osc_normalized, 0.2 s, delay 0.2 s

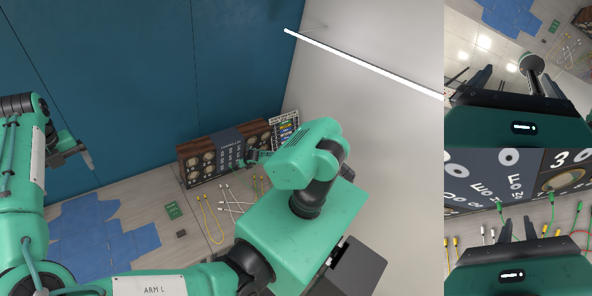R 592 -420 130, 47 -17 -87, -32 -95 0, 26. L 529 397 780, 0 0 -100, 0 -100 0, 110. Base. Camera -34 391 1283, 50 -50 -70, -70 -71 1

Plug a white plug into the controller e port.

[0.020, 0.241, -0.026, 0.000, 0.001, -0.029, 0.53, 0.000, 0.000, 0.000, 0.000, 0.000, 0.000, -1.00, 0.000, 0.000, 0.000]
